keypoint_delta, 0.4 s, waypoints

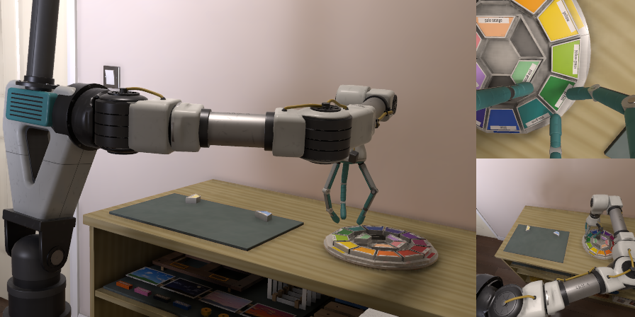R 284 429 1474, 1 100 0, -84 1 54, 42, tips 0 -38 199, 19 11 199, -19 11 199. Base. Camera 494, 1 19 98, 100 -4 0

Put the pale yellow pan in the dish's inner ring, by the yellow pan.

R374496594502500497494499500t500500500i500500500m500500500 B500500500
